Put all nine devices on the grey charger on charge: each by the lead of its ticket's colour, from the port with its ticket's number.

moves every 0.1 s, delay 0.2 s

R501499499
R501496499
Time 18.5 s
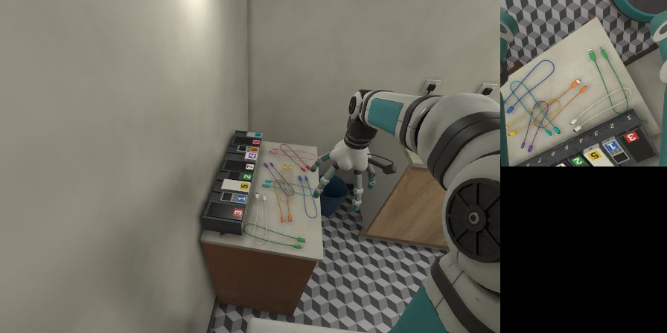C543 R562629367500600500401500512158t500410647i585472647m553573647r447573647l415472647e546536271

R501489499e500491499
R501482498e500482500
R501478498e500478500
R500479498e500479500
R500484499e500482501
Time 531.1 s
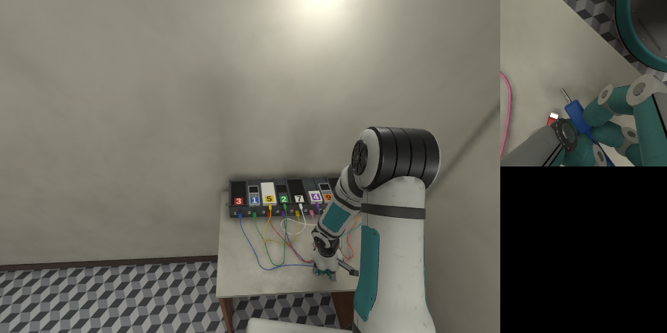C543 R567722341523597495405523518021t500528599i513496632m509511632r491511632l488496632e550562318

R493469521507489500500
R490460528509485499500
R485457530509481498500t500500499
R479460530507478498500
R467470526505473498500
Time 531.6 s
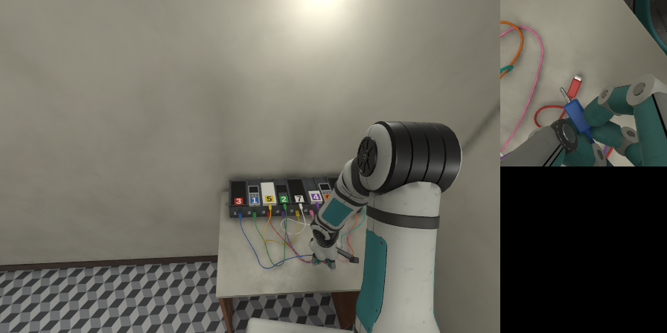C543 R564707352524597510403523502021t500528600i513496632m509510632r491510632l488496632e546551305

R456480521503469497500
R450488516501467496500
R447493513500466496500
R446496511499466496500
R446497510500467495500
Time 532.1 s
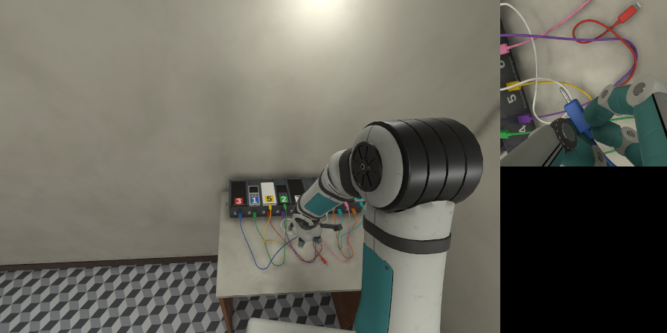C543 R541695366518594528418530452021t500528599i513496632m509510632r491510632l488496632e536547298

R447498510501467495500
R447499510501468496500
R447501512501470496500
R449504515502472495500
R459511523502476495500
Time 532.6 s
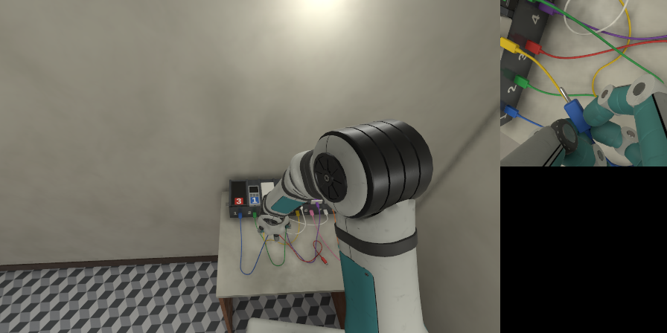C543 R511694372507593536465536414021t500528599i513496632m509510632r491510632l488496632e525550300

R473519531502481496500
R495526537501487496500
R513529537500493496500
R518524530500497498500
R514516520501499499500
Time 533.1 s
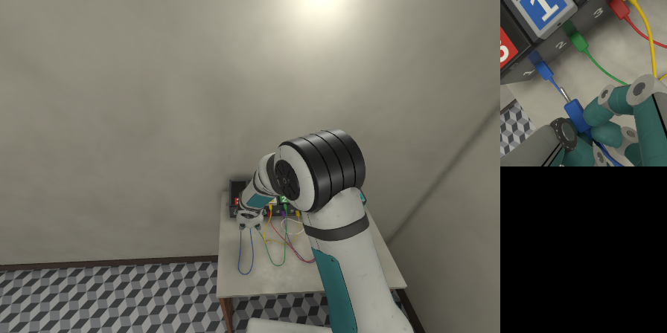C543 R497704389502592539502539408021t500528599i513496632m509510632r491510632l488496632e518563314

R508506509
R503501502
hold
hold
R502499500499499499500t500500501
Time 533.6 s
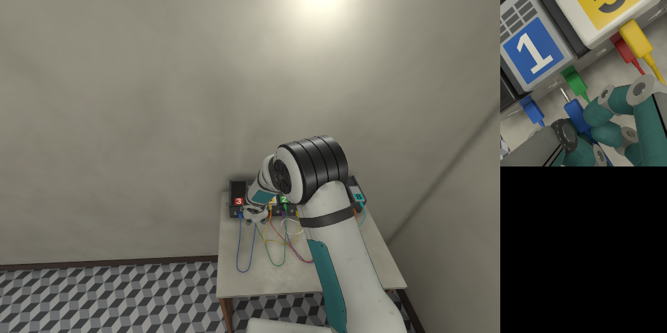C543 R501711396503592540505540408021t500528599i513496632m509510632r491510632l488496632e519568319

R502499501497498499500
R501499503498498499500
R501499504
R500498504
R501498504
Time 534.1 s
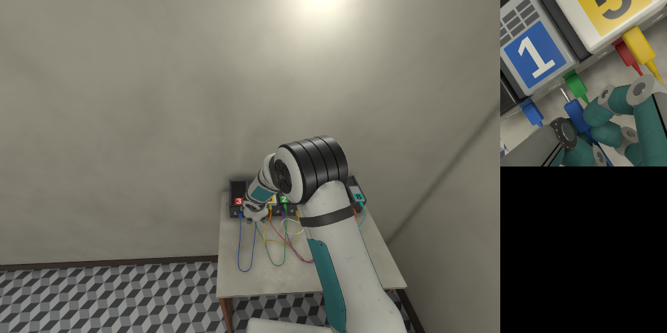C543 R501711397504593538507537408021t500528600i513496632m509510632r491510632l488496632e519569319

R501499503
R501499504
R500498504
R500498504
R501498505
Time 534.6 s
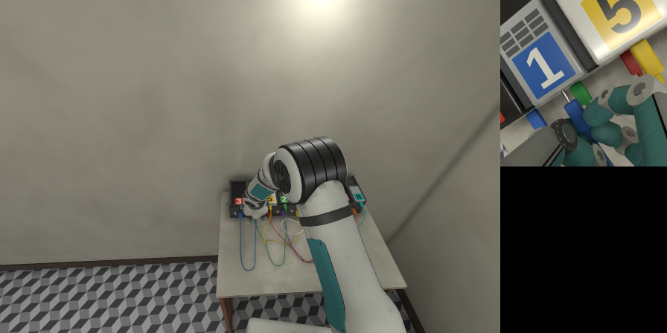C543 R501711400504593538507537408021t500528600i513496632m509510632r491510632l488496632e519570320

R501498505
R500497505
R500497506
R500498507
R500498507
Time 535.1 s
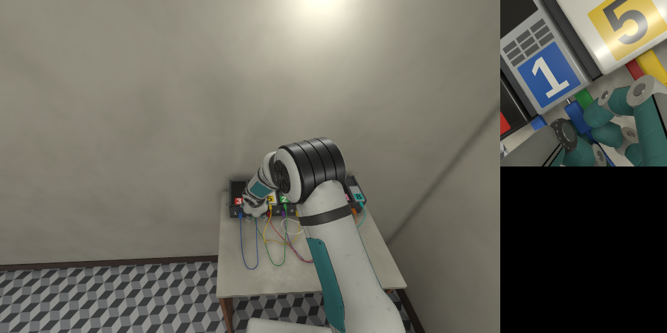C543 R501711402504593538507537407021t500528600i513497632m509511632r491511632l487497632e519570321

R500497507
R500497508
R500497508i495499497
Ri494500496
hold
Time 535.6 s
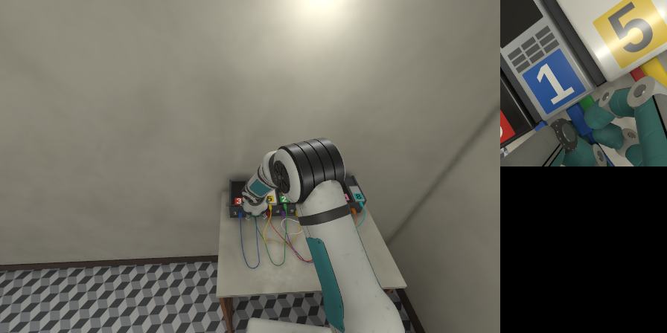C543 R501710404504593537507537407023t500528600i512498632m508513632r491513633l487498632e519571322

hold
R500498503i496500497m498497498r502496498l504499498
R501499500t500499499
R501499500t500499500
Rt500499499l504500497
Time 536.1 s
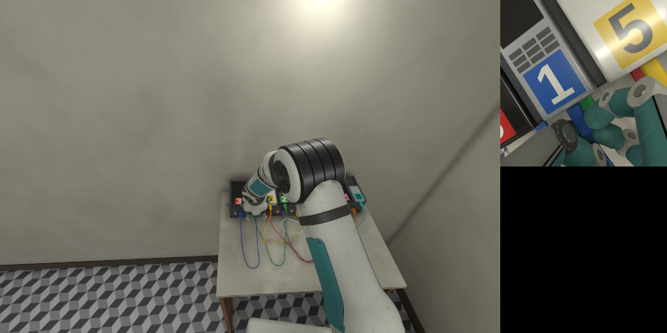C543 R501710403504593538507537407024t500528600i512498632m508513632r490513633l487498632e520571322

Rt500500499
Rm499498499r502498499
Ri502499500m501502500r499502500l498499500
Rt500500501
Rm501502500
Rt500501502i504499503m503503503r497503503l496499503
Ri504498503m504503503r497503503l496498503
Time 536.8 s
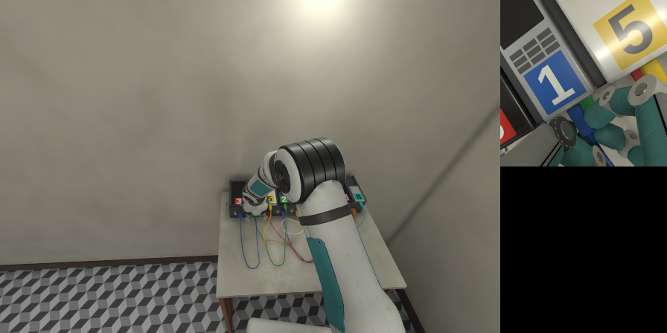C543 R501710403504593538507537408026t500527599i514497632m509515632r489515633l485497632e520571321

Rt500500499i504498503m505502503r496503503l496498503
Rt500499500i504498503m504503503r497504502l496498503
Rt500499500i504497503m503504502r497504502l496498503
Rt500500499i504496503m502505502r498504502l496498503
Ri504495503m502505502r497504502l495498502
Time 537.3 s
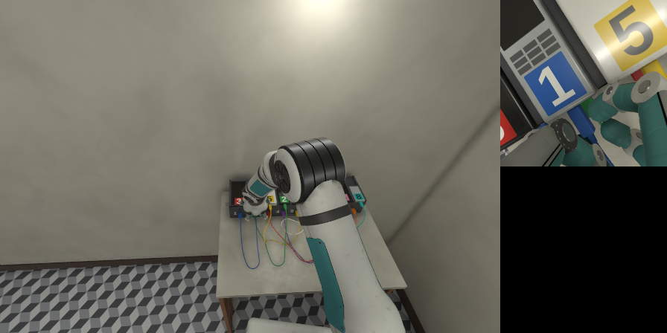C543 R501710403504593538507537408035t500527600i518496635m515519636r485520637l480495636e520571321

Rm502504502r497504502l495498502
R501499499t500500501i504495502m503504502r497504502l495498502
Ri504495502m503504502r497504502l495498502
R501498499i519491507m512517505r488517505l480493506
R501495496i519491507m513517505r488518505l480493506
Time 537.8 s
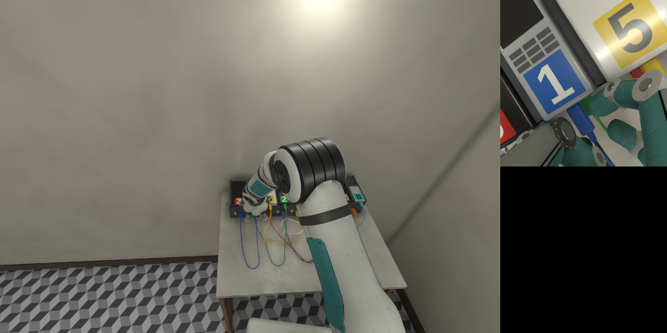C543 R501710403504592538507538408044t500528599i521494637m518525639r481525640l474492639e520571321

R501491492i519491507m513518504r487518504l480493505
R501483488i520492504m513518502r487518501l479492503
R501476484i522494503m513518500r486518500l478493501
R502470482i522495501m512516499r488516499l478493499
R502468483i523494499m508510500r493510500l482494499
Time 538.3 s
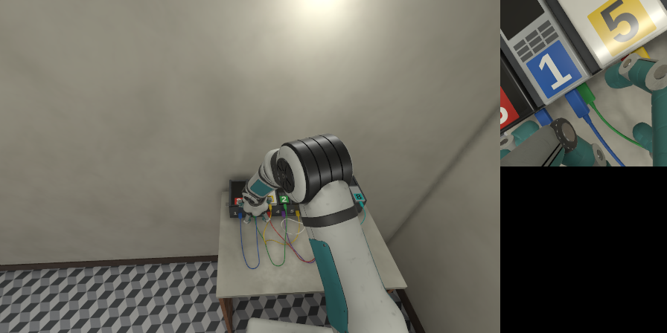C543 R501703398504592538507538408086t500528600i548483646m536551645r463551645l444482646e521564316

R501471487i517495499m504505501r496505501l489496500
R501476491i511496500m502503502r498503502l494497501
R501486495i507498501m502502502r498503502l495498501
Ri505498501m502503502r498504501l495498501
Ri506498501m503504501r497505501l495498500
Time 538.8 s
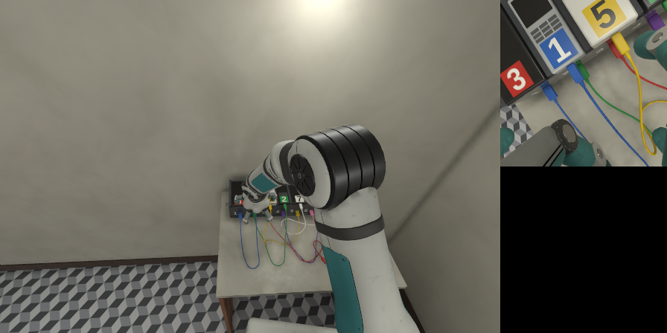C543 R501690393504592538507538408105t500528600i572476646m545562646r454563646l426476646e523555307

Ri506498500m503505500r497504500
Rt500498515i487504499m492489499r509488499l515505499
Rt500482540i457514481m474464481r527462481l544514482
Rt500476542i450516464m469458464r531457464l550516465
Rt500478528m478470466
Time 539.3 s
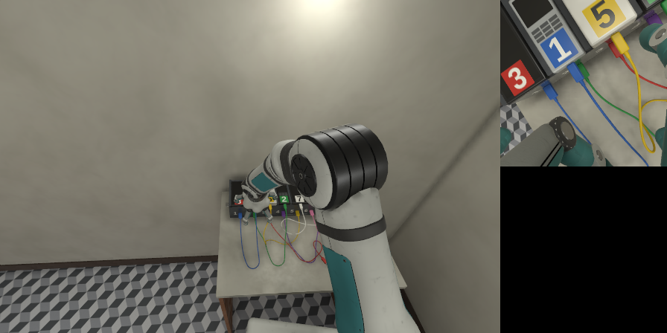C543 R501690393504593538507537408087t500525616i562480645m538553645r462552645l438480645e523555307

Rt500488510
Rt500495504
Rt500496503i499501496m499499495r501499496l501501495
Rt500497502
Rm500499497
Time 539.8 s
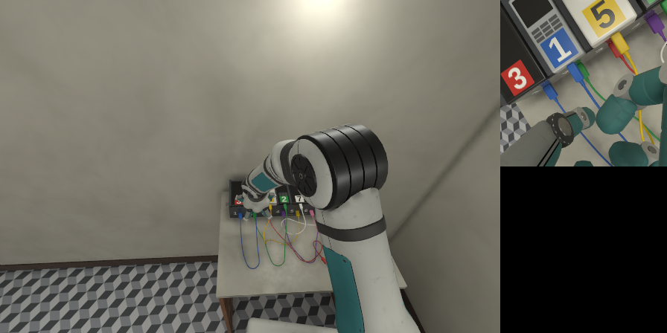C543 R501690393504593538507537408021t500501646i526491610m516523610r484522610l474491610e523555307

Rt500504495i492503503r500500499l508503503
Rt500519481l508503503
Rt500520480i502499507l498499507
Rt500517478i507497508l493497508
Rt500511480i508497509l492497509
Rt500507481i505498507l495498507
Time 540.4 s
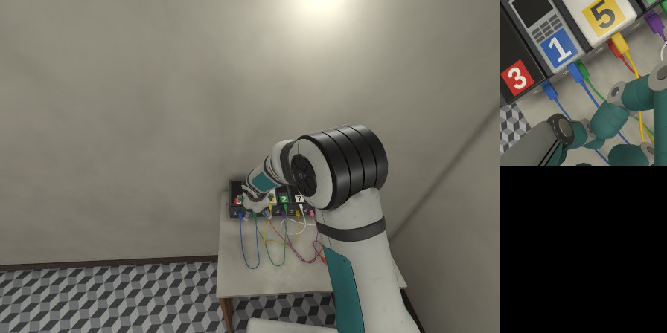C543 R501690393504593538507537408034t500520626i524492616m516522608r484522609l476492615e523555307

Rt500504480i504499507l496499507
Ri504499506l496499506
Ri504499506l496499506
Ri504499506l496499506
Ri504498506l496499506
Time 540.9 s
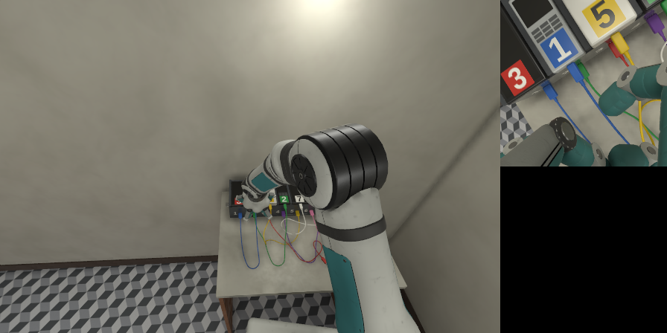C543 R501690393504593538507537408038t500528600i532490627m516522608r484522608l469490626e523555307

Ri505498506l495498506
Ri505498505l495498505
R502498498500501501500i505498505l495498505
R504496490499504501500i506498505l495498505
R509496479498509502500i506498505l495498505
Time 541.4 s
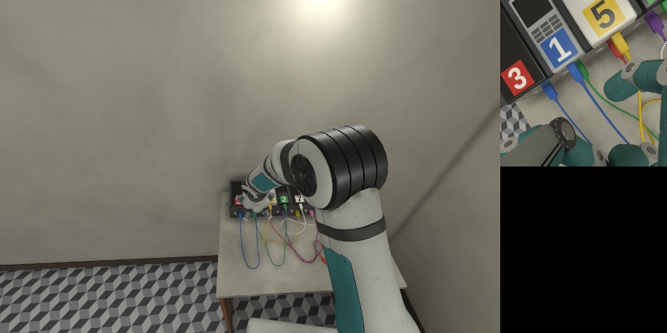C543 R501690393503593538506537408038t500528600i538487635m516522608r484522608l462487635e523555307

R521503469495521504500i506498504l495498504
R533511464493532506500i506498504l494498504
R538515467493538507500i506498504l494498504
R539516471494540506500i506498504l494498504
R537516475495541505500i506498503l494498503
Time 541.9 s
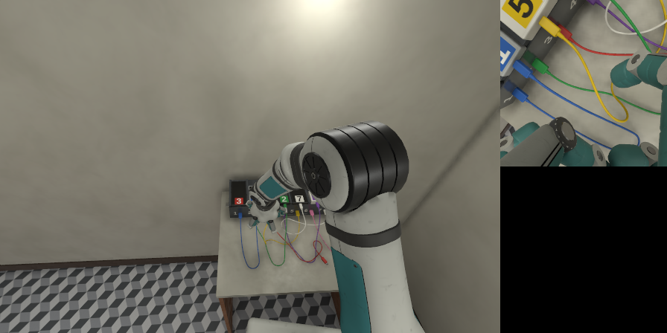C543 R514694377509596526462528412038t500528600i548484642m516522608r484522608l453484642e527551304

R535515478496542504500i507498503l493498503
R535515480496542503500
R534515481496542502500l496499502
R534515482497542501500
R534514483498542500500
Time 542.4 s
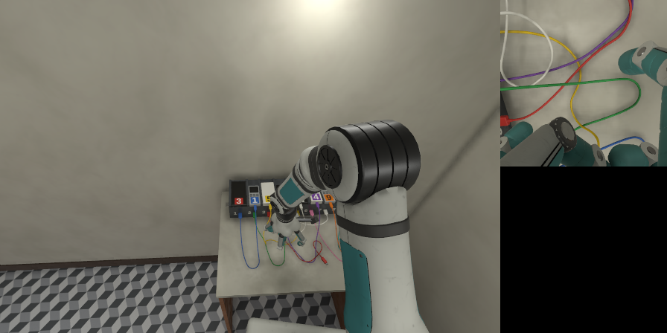C543 R532702366515598509411518458038t500528600i556482646m516522608r484522608l445482646e532553307

R534515483497542499500
R534516484497542498500
R536516485498542498500
R538517486498542498500
R542520489498542497500
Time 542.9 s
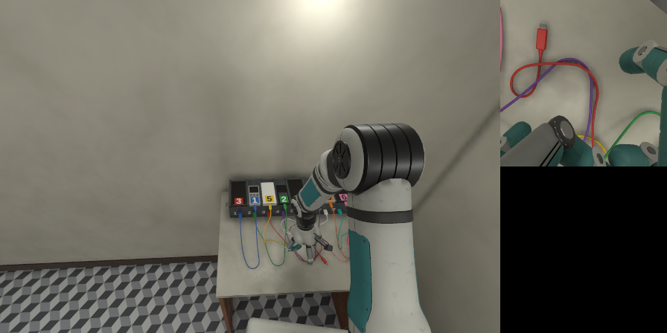C543 R550711356516598491408518535039t500528600i556482647m516522608r484522608l444482647e540558314

R541522495499540496500
R529520504500529497500
R514516511502516498500
R504509508502507498500
R500502502
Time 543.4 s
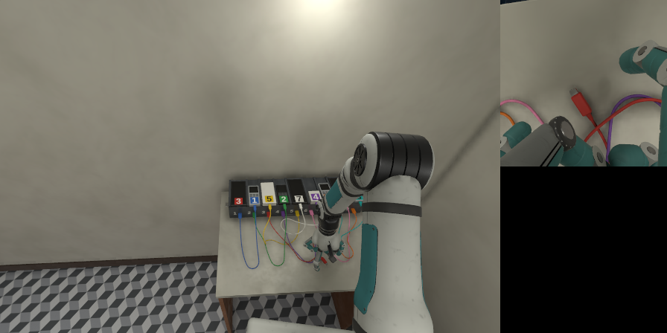C543 R568722354510597480451523584038t500528600i556482647m516522608r484522608l444482647e554568323

hold
hold
hold
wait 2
Ri495502500l506502500
Ri497501501l503501501
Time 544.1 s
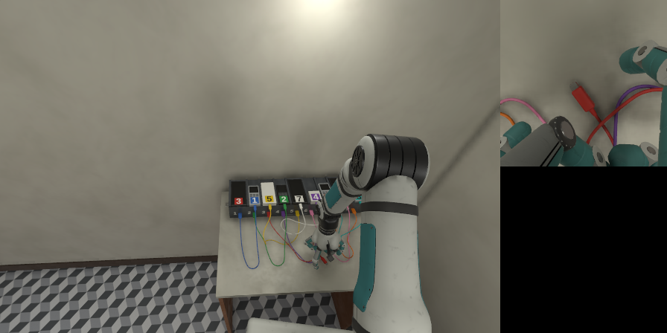C543 R569724356511597481454522586039t500528600i556482647m516522608r484522608l444482647e555571324

Rt500500501i495502501l504501501
Ri493502499l507503499
Ri493502499l507503499
Ri493502499l507503499
Rt500500499i493502499l507502499
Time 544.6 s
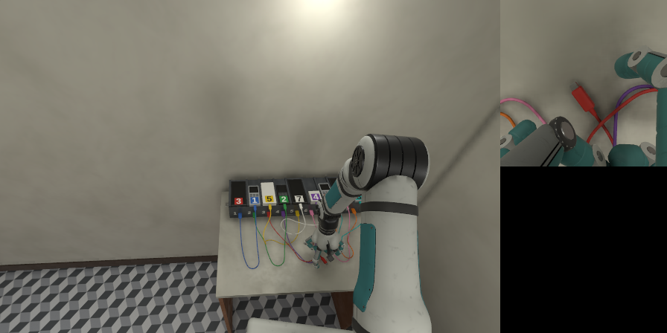C543 R569724356511597481454522586039t500528601i548484646m516522608r484522608l452485647e555571324

Ri493502499l507502499
Ri493502499l507502499
Rt500500501i493503498l507502498
Ri493503498l507502498
Rt500501500i493502498l507502498
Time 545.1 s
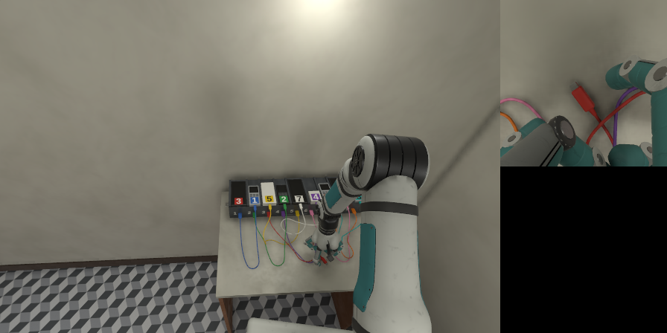C543 R569724356511597481454522586039t500528600i540487645m516522608r484522608l460487646e555571324

R501501499t500500499i492503497l508503497
R501508499i492503497l508503497
R501515499i492503497l508503497
R500514499499499500500i492502497l508502497
R500509499i492502496l508502496
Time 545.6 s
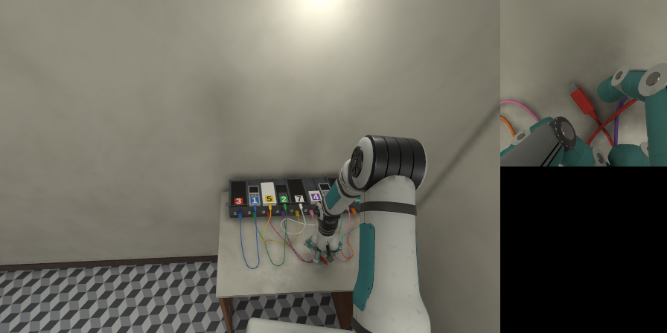C543 R569727356511597481454522586039t500528600i528491641m516522608r484522608l472491641e555573326

R501507499i492502496l508502496
R501507499i493502496l507502496
R500505499i493502496l507502496
R500503499i493503495l507503495
Ri493503495l507503495
